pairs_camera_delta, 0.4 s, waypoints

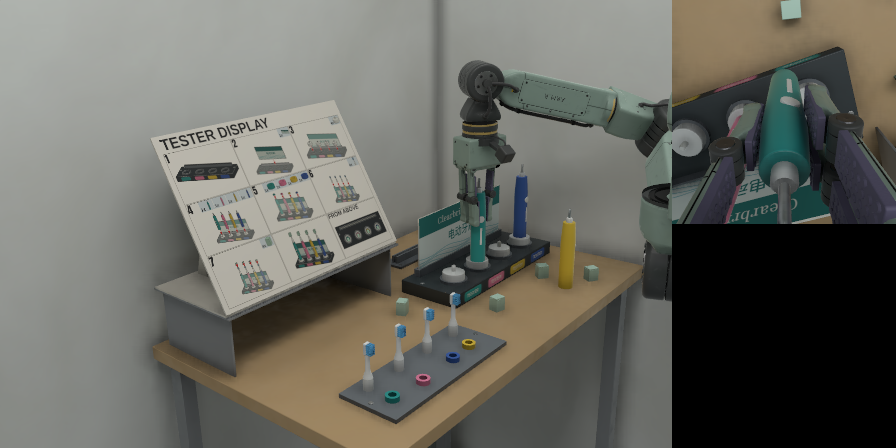R 268 -21 1366, 4 95 31, -88 18 -43, 26. Base. Camera 1442, -4 -95 -31

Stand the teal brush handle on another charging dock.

position x=-10 y=-3 z=+3 rotation rx=-0.4 ry=-8.0 rz=-2.6 grip=-26 | base forward=+0 left=+0 turn_left=+0.0
